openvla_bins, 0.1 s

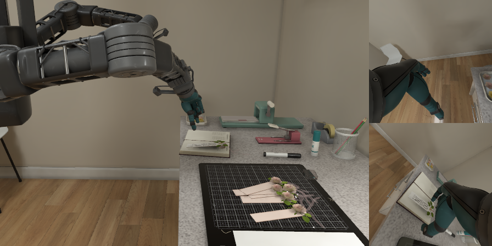R 39 3 1152, 30 93 22, 18 -28 94, 45, tips 14 6 121, 15 88 122, 6 43 74, -10 40 66. L -165 -230 1474, 15 96 24, 52 13 -84, 96, tips 15 12 123, 21 -106 124, 4 -106 125, -13 -107 122. Camera 458, 2 -96 -28

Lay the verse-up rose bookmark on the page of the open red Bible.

126 129 120 128 128 127 119 128 128 128 128 128 128 128 128 128 128 128 128 128 128 128 128 128 128 255 128 128 128 128 128 128 128 128 128 128 128 128
